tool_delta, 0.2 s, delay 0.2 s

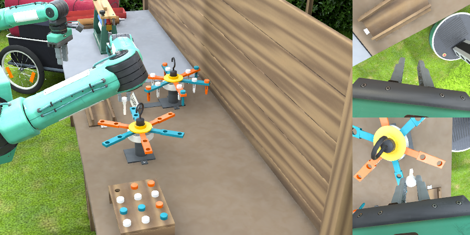R -186 826 1621, 0 100 0, -97 0 -24, 21. L -456 782 1869, 1 100 0, -37 0 -93, 28. Base. Camera 1038, 0 49 87, 100 -1 0

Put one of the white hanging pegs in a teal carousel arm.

R476457501501499500479 L501501500 B500500500
